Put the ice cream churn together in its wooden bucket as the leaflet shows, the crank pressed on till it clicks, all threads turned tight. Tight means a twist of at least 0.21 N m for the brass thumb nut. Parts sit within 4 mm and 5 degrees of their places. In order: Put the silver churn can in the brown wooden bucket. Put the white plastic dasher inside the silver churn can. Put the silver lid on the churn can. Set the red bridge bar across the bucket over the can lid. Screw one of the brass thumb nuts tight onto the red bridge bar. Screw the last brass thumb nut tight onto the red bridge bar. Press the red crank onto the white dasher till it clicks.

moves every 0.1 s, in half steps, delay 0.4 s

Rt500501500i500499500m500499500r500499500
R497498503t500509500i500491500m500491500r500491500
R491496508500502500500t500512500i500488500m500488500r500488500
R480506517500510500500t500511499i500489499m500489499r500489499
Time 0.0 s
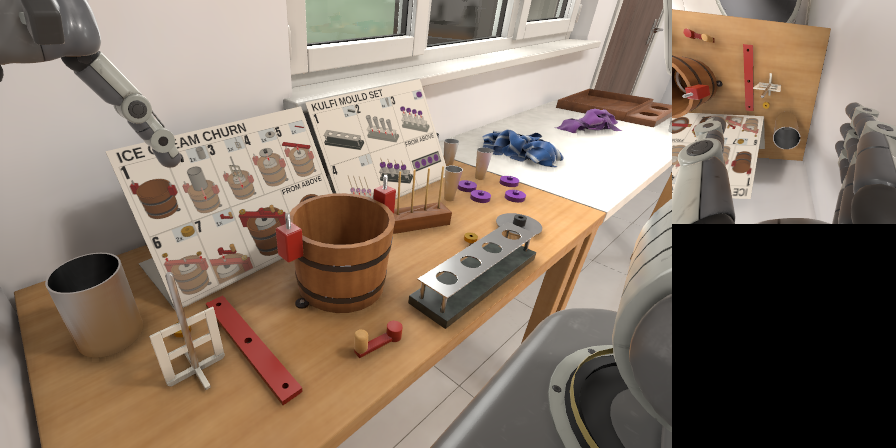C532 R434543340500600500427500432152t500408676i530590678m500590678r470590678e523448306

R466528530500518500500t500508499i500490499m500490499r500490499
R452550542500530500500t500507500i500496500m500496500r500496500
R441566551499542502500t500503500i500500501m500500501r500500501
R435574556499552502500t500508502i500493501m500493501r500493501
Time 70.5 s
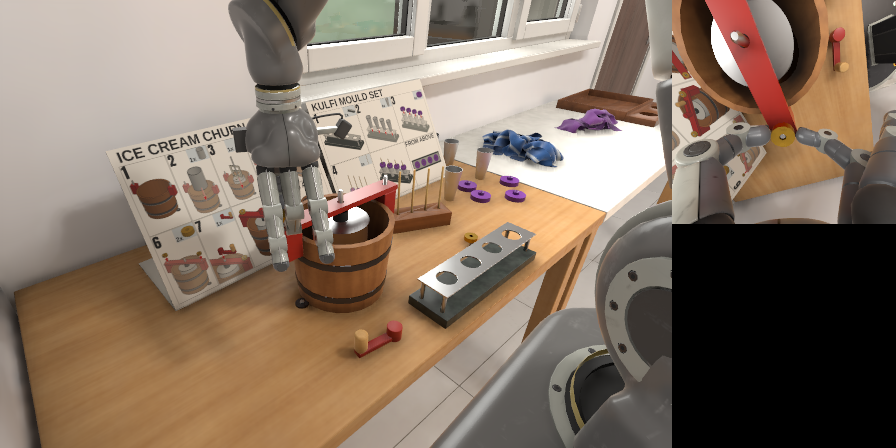C532 R479583384500600500536500407029t500472658i530625657m500524660r470624657e539454332

R500500500500522500500t500510495i500493506m500484491r500492506
R500498500500562500500t500512495i500492506m500482492r500492506
R498498499500592500500i500492506m500483492r500492506
R498498499500602500500i500492506r500492505
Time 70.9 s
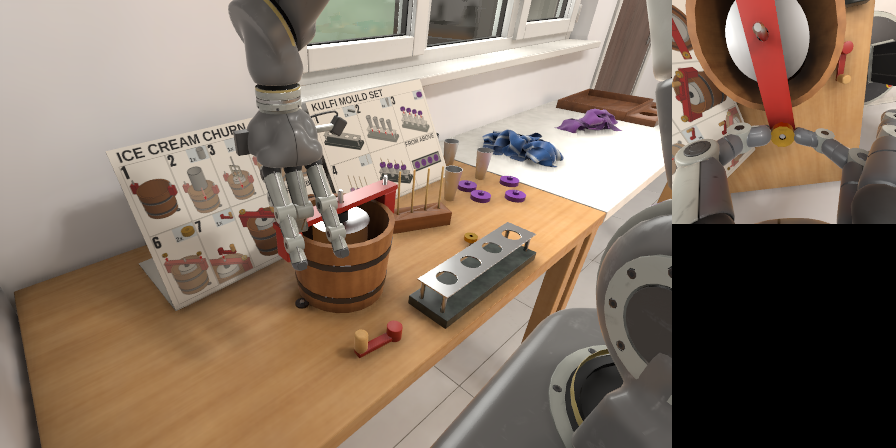C532 R479583384500600500546500411025t500473657i530622660m500521659r470621660e539454333

R498498499500604500500i500492505r500492505
R498498499500604500500i500493505m500483492r500492505
R498498501500604500500t500511495i500496503m500484492r500492505
R498498501500604500500t500510496i500496502m500484493r500492505
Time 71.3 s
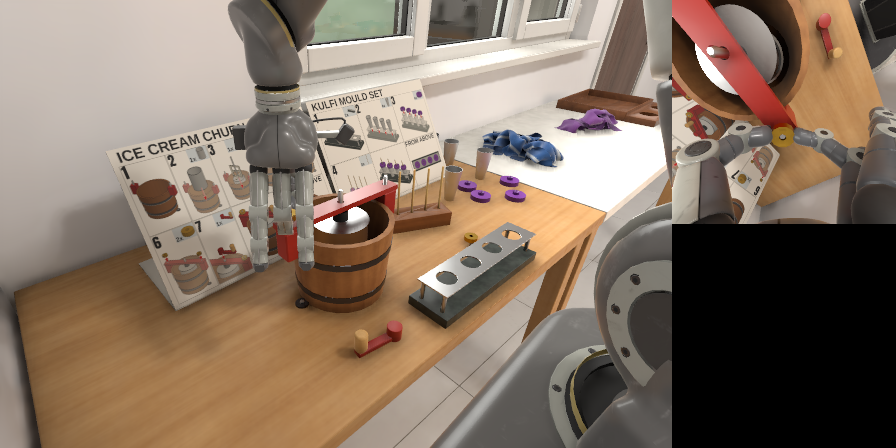C532 R479583384500600500496500400023t500474657i530613667m500520659r470612667e537453332

R499500502500602500500i500501499m500485493r500492504
R499500502500602500500
R499500502500604500500t500509496m500486494
R499500502500604500500m500487494r500498501
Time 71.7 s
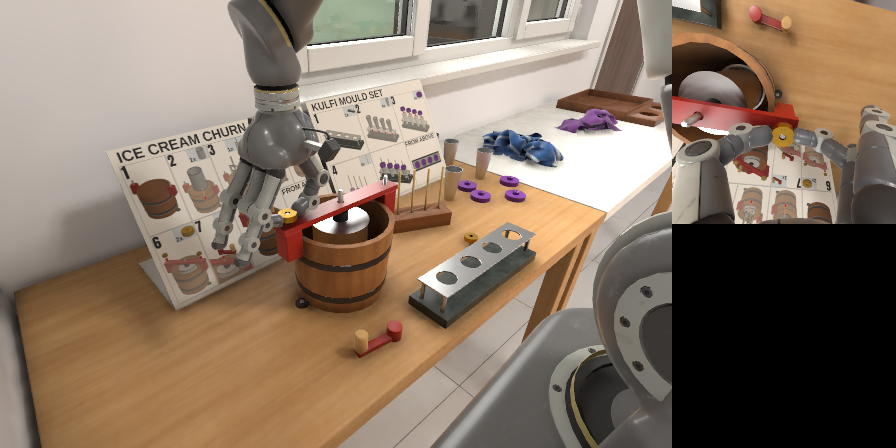C532 R479583384500600500426500433023t500474657i530606671m500520659r470603673e533453329

R499500502500604500500t500508496
R499500502500602500500
R501500502500602500500m500488494r500499500
R501500502500604500500
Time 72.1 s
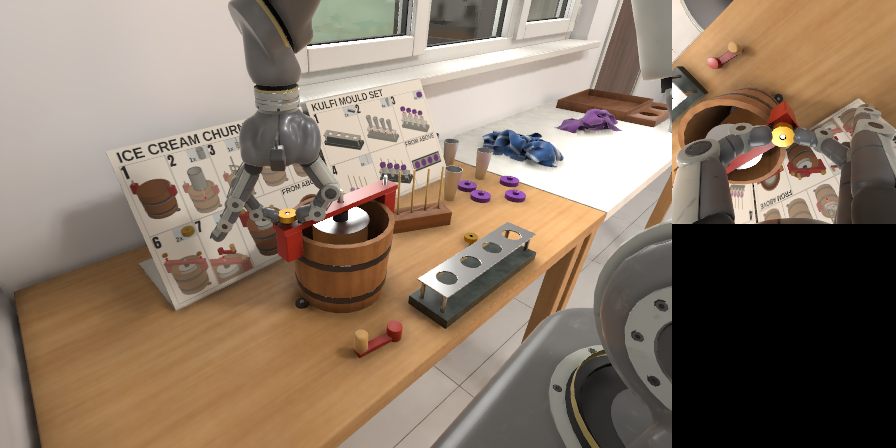C532 R478583384500600500400500506023t500474657i530602674m500521660r470596676e529452326

R501500502500604500500t500508497m500488495
R501500502500604500500t500504499i500503498m500494498
R502500501500602500500t500499500i500501500m500499500
Rt500498500m500501500
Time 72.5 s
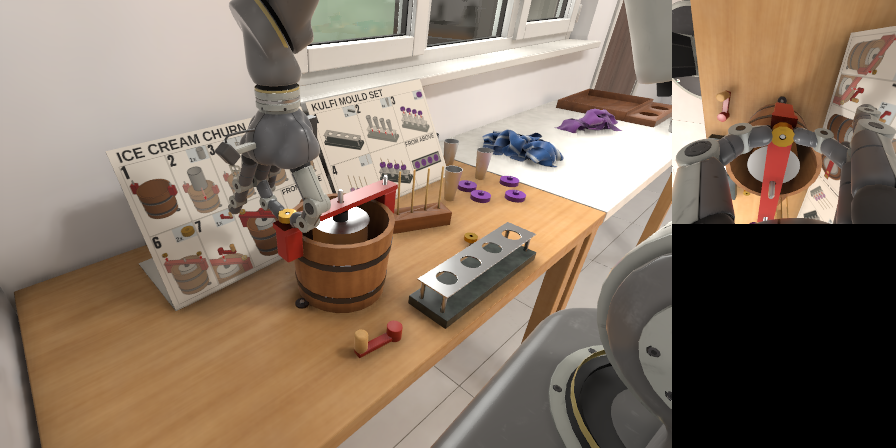C532 R479583384500600500434500575023t500474657i530602674m500521660r470594676e526452323

R500500500500472500500t500497500m500503500
R500500500500414500500t500497499m500504499
R500500500500396500500t500496500i500507495m500506500r500510495
R498500499500396500500t500496500i500514491m500505500r500517491
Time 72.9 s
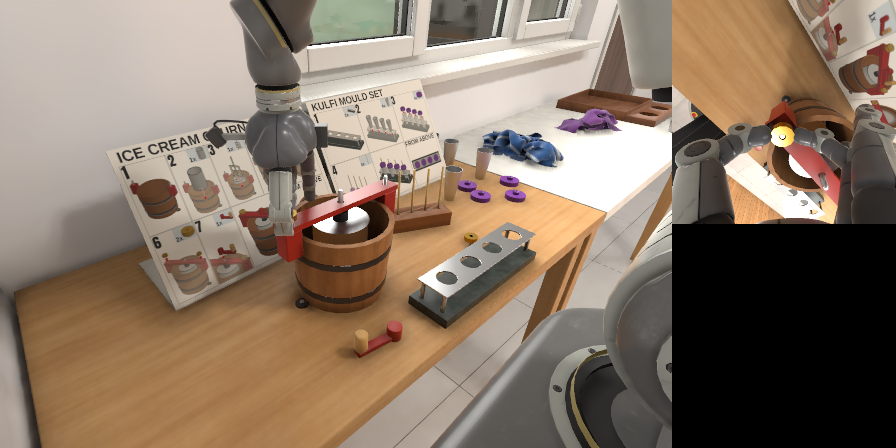C532 R479583384500600501503499600025t500473658i530602674m500521660r470594676e522452320

R498500499501396498500t500499500i500513491r500517491
R498500499501396498500i500514490r500516489
R499500498498396499500i500510492r500514489
R501500498498398499500i500508493r500511491
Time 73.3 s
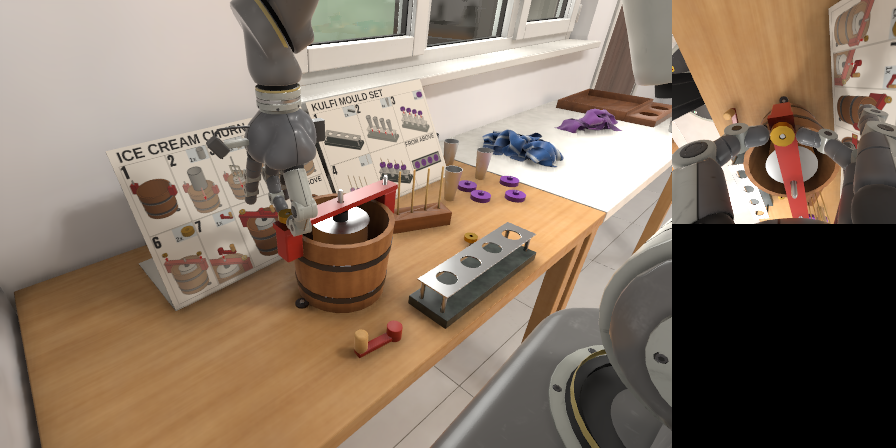C532 R479583384499600500445499584034t500469657i530605672m500526660r470599674e524452322

R501500498500398500500r500507494
R501500498500396500500r500504497e523502515
R501500498500396500500i500504497
R502500501500398500500
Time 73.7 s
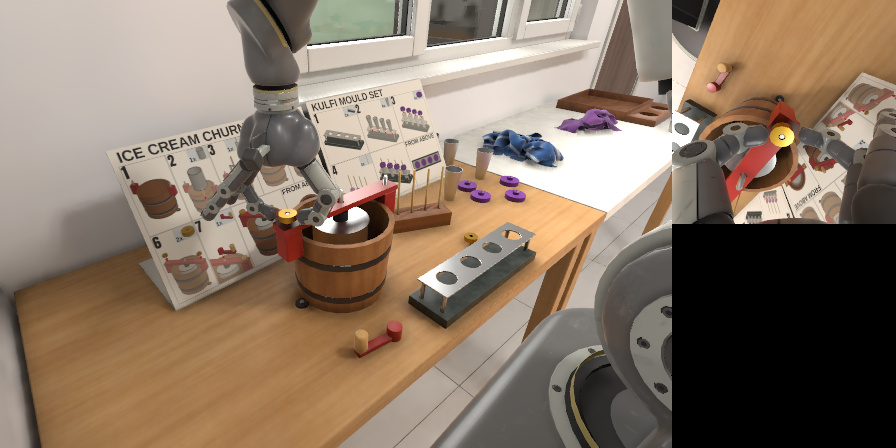C532 R478583384500600500402500519037t500469657i530622660m500528660r470619661e528452325

R501500498500398500500i500503497
R501500498500398500500i500501499
R502500499500398500500
R502500499500396500500t500502501m500498500
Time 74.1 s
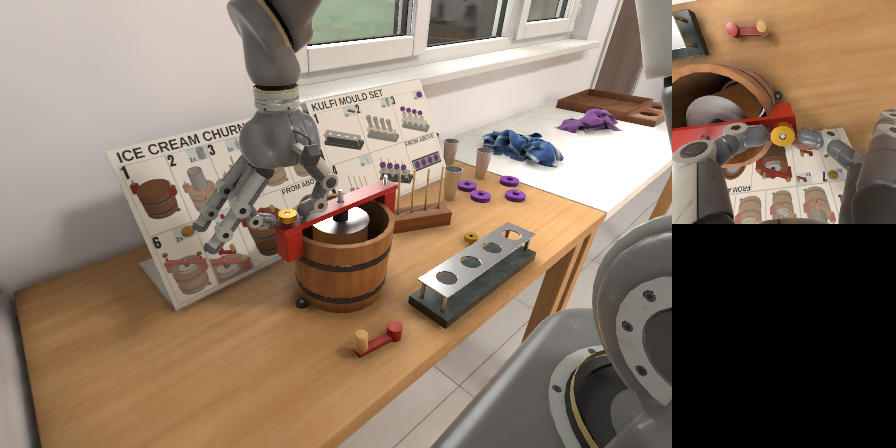C532 R478583384500600500418500443036t500469657i530623659m500528660r470625657e532453328

R502500501500396500500t500505501m500495500
R502500501500398500500
R500500500500426500500t500504500m500495500
R500500500500468500500t500499499m500499499
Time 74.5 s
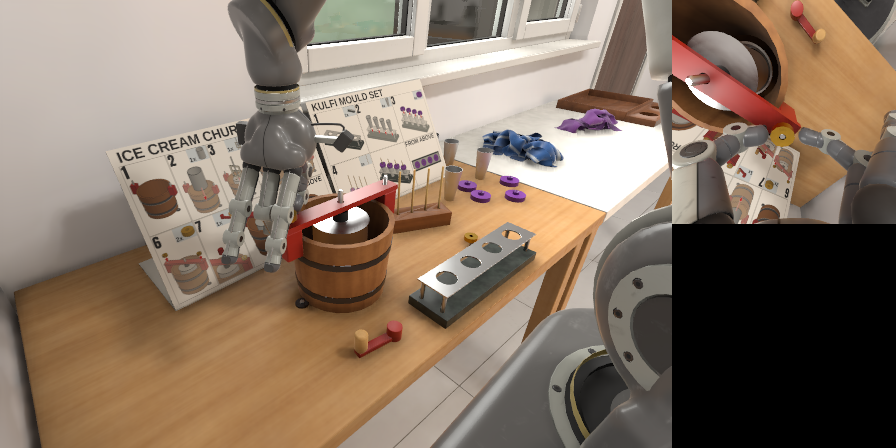C532 R479583384500600500483500401036t500469657i530625657m500528660r470625657e536453330

Rt500502498i500497503m500495498r500497503
Rt500506496i500493506m500489494r500493506
Rt500511495i500493506m500483491r500493506
R500500500500528500500i500492506m500485492r500492506
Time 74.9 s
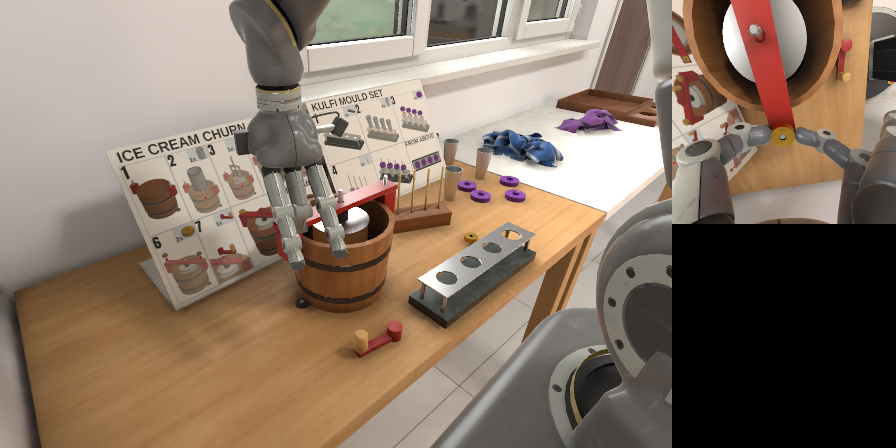C532 R479583384500600500545500411027t500473658i530625657m500523660r470625657e540454333

R498498499500570500500t500512496i500492506m500483493r500492506
R498498499500596500500i500492506r500492506
R498498499500604500500i500492505r500492505
R498500499500604500500t500511495i500492505m500483492r500492505
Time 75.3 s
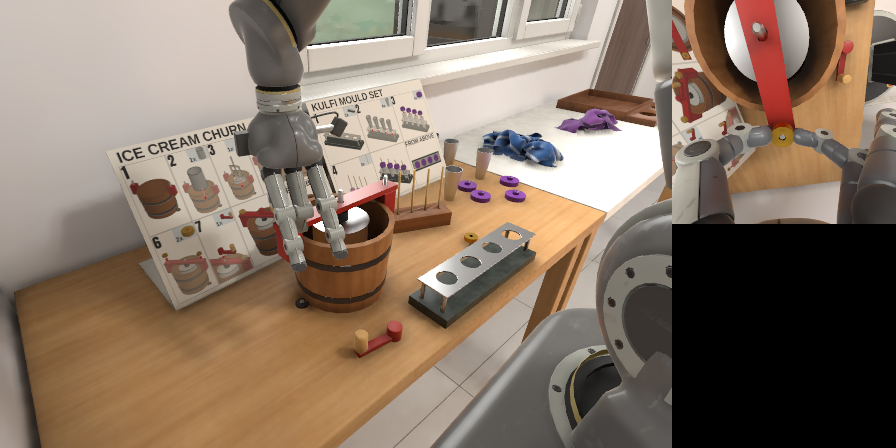C532 R479583384500600500543500410023t500474657i530619662m500520658r470619662e540454334

R498500499500604500500i500492505r500492505
R498500499500602500500t500510496i500492505m500485493r500492505
R498500501500604500500t500509496i500493504r500493504
R498500501500604500500m500486493
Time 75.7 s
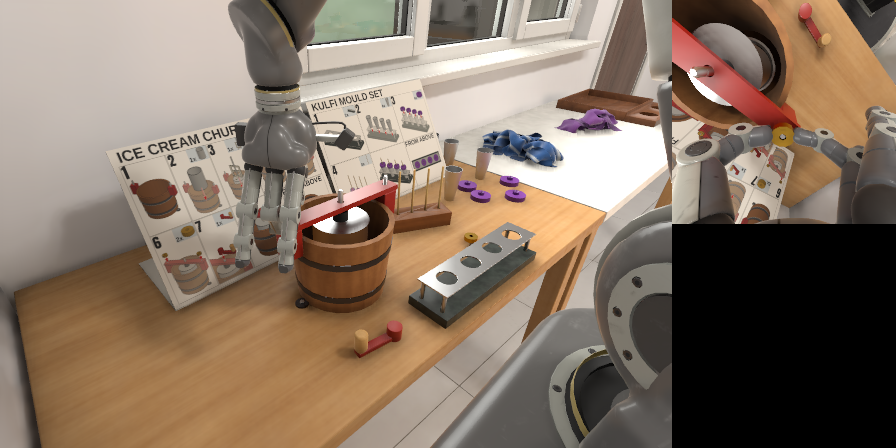C532 R479583384500600500472500404023t500474657i530609669m500521659r470609669e536453331

R499500502500602500500
R499500502500602500500i500498501r500498501
R499500502500604500500i500498501
R499500502500604500500
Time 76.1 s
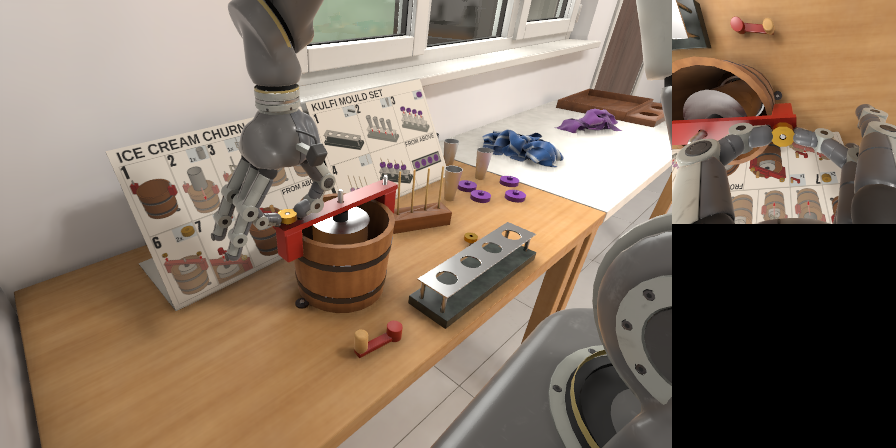C532 R479583384500600500412500453023t500474657i530600674m500521659r470600674e532453328

R499500502500604500500r500499500
R499500502500602500500
R501500502500602500500
R501500502500604500500t500508497i500499500m500488495r500498501
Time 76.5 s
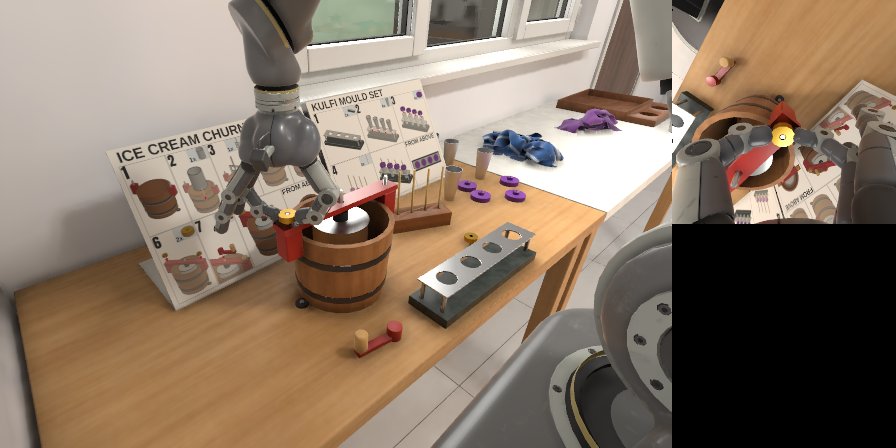C532 R478583384500600500404500529023t500474657i530598675m500521659r470598675e529452325

R501500502500604500500t500503499m500495498r500499500
R502500501500600500500t500499500i500501500m500500501r500501500
R500500500500540500500t500498500i500501500m500502500r500501500
R500500500500456500500t500497500m500503500r500501500
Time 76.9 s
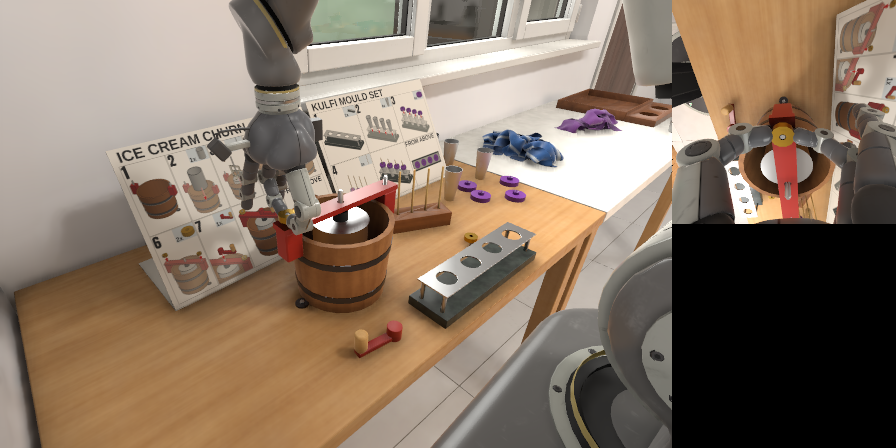C532 R479583384500600500454500589023t500474657i530598675m500521659r470597675e525452322

R500502500500408500500t500496499m500504499
R498502499500396500500t500496500i500511494m500506500r500511494
R498500499500396500500i500518488r500516491
R498498499500396500500t500499500i500519487r500516490
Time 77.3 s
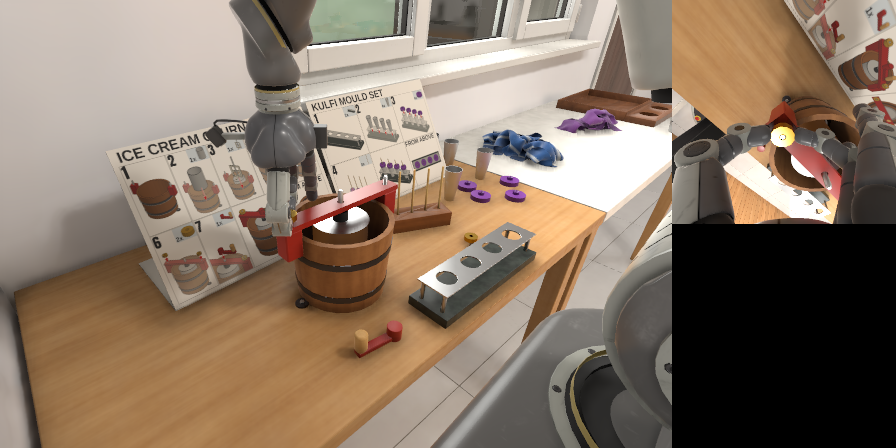C532 R479583384500600500496500600027t500472658i530598675m500523660r470598675e522452320

R501500498500396500500i500516488r500512491
R501500498501396498500t500501500i500511492
R501500498501398498500r500507494
R500500500500398500500i500503498
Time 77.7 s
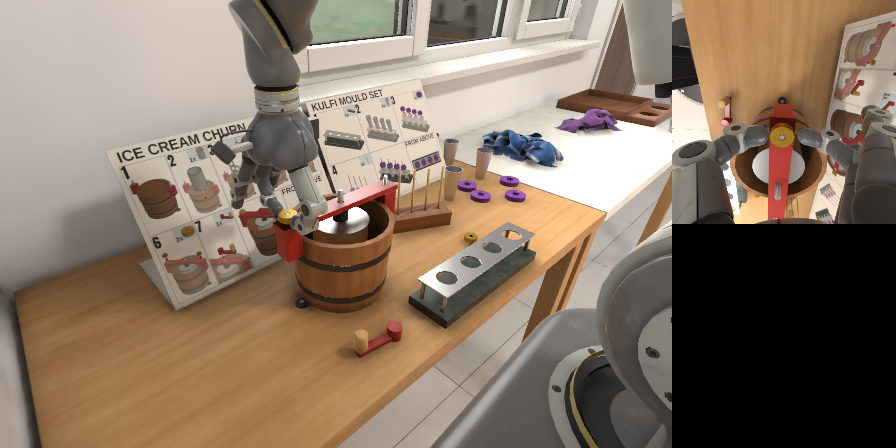C532 R478583384500600500427499568036t500468658i530610668m500528660r470610669e525452323

R501500498500396500500
R501500498500396500500r500506495
R501500498500398500500
R502500499500398500500i500501499
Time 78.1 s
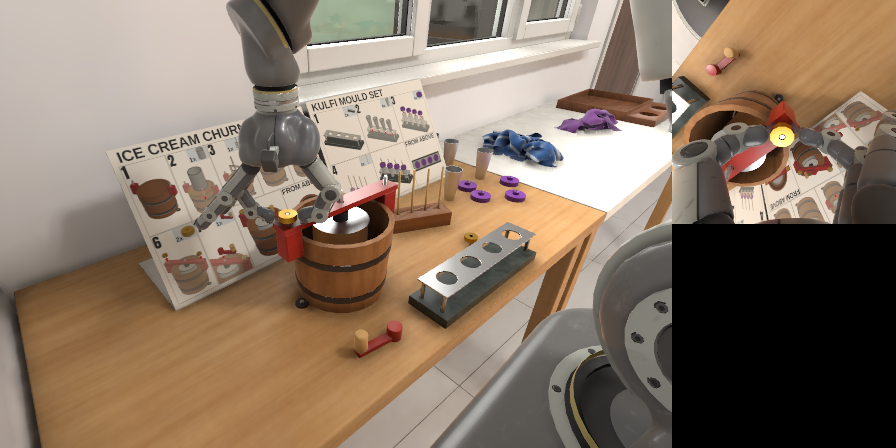C532 R478583384500600500400500496036t500469657i530623659m500529660r470613666e529452325

R502500499501396498500r500506495
R502500501501398498500
R500500500500398500500t500503500m500497500r500509492
R502500501500398500500t500505500m500495500
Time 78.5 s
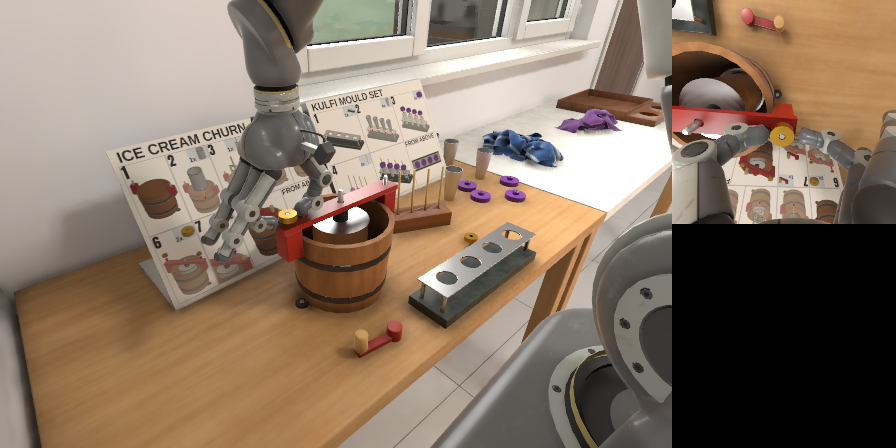C532 R478583384500600500434500425036t500469658i530624657m500529660r470615665e533453328

R502500501500400500500
R500500500500432500500t500504500m500495500
R500500500500474500500t500499500m500499500
R501500498t500502499i500497503m500495498r500503497
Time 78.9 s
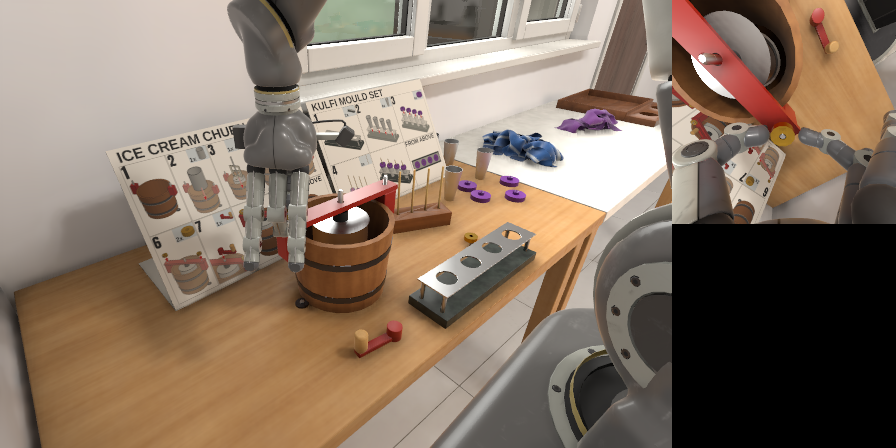C532 R479583384500600500507500400034t500470658i530625657m500527660r470619662e537453331

Rt500506496i500493506m500488494r500499500
R500500500500504500500t500510495i500493506m500483491r500496504
R500500500500536500500t500510495i500492506r500494505
R498498499500578500500t500512495i500492506m500483492r500495504
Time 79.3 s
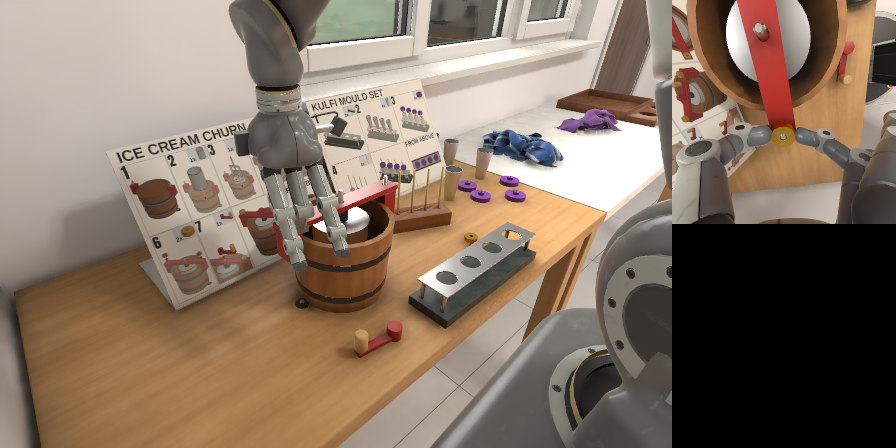C532 R479583384500600500546500411027t500473658i530625657m500523660r470620661e540454333

R498498499500600500500i500492506r500494504
R498498499500604500500i500492505
R500498500500604500500i500492505r500497502
R500500500500604500500i500492505
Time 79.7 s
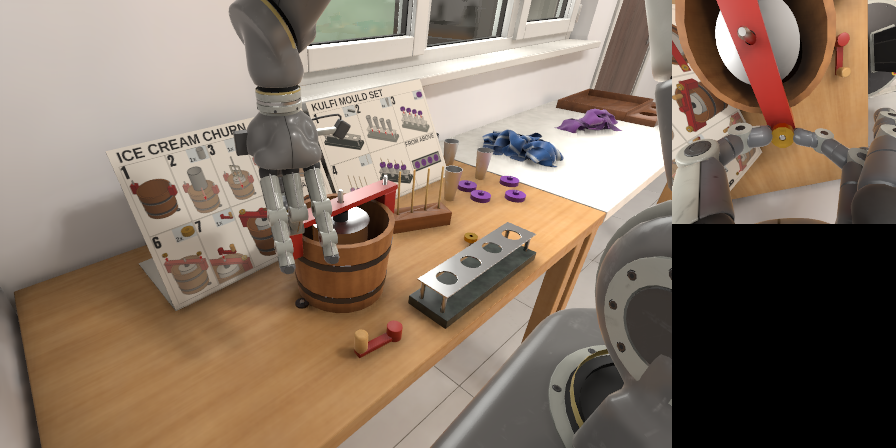C532 R479583384500600500527500404023t500474657i530616664m500520658r470614666e539454333

R500500500500604500500i500492505
R500498500500602500500i500492504
R500498500500602500500
R500500500500604500500
